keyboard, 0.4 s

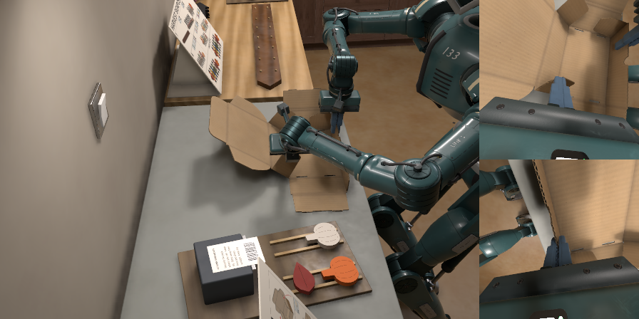R 243 880 1241, -4 100 0, -100 -4 -1, 3. L 91 845 1089, -3 77 64, 100 2 3, 0. Base. Camera 927, -3 62 78, 100 5 0

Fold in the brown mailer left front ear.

R> x3 L> d58 r34 s49 k4
